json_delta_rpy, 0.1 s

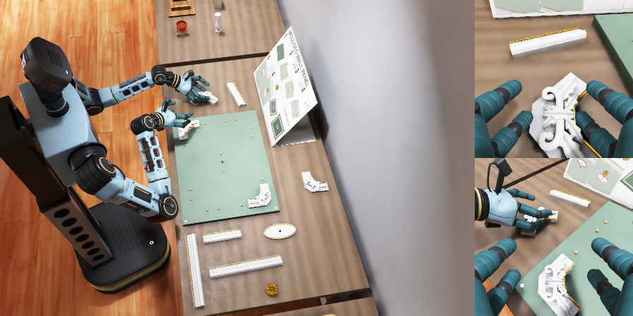R 450 28 148, 77 35 -54, 42 -91 1, 73, tips 19 -45 131, 19 45 131, -19 44 131, -19 -44 132. L 618 159 37, 74 -37 -56, -44 -90 1, 62, tips 19 39 131, 19 -39 131, -19 -30 132, -19 30 132. Base. Camera 134 -984 1486, 26 46 -85, 87 -49 1

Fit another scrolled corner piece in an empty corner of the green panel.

{"left": {"position": {"x": -2.0, "y": 0.7, "z": 11.4}, "rotation": {"roll": 0.0, "pitch": -0.2, "yaw": -0.5}}}
